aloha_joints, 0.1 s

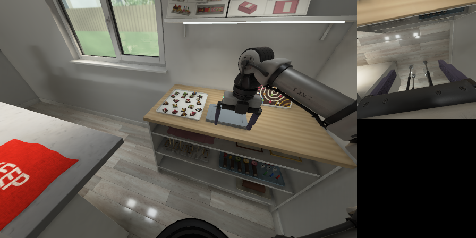R joints 71 112 -67 107 -62 104 -137, 648 -87 241, 0 0 -100, 0 -100 0, 110. Torso joints 596. Base. Head 15 38. Camera 254 22 540, 76 21 -62, 26 -97 0
[1.248, 1.947, -1.167, 1.867, -1.078, 1.815, -2.383, 1.00, 0.596, 0.000, 0.000, 0.000, 0.263, 0.663]

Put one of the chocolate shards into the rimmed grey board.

[1.250, 1.948, -1.163, 1.870, -1.077, 1.815, -2.381, 1.00, 0.596, 0.039, 0.001, 0.005, 0.262, 0.663]
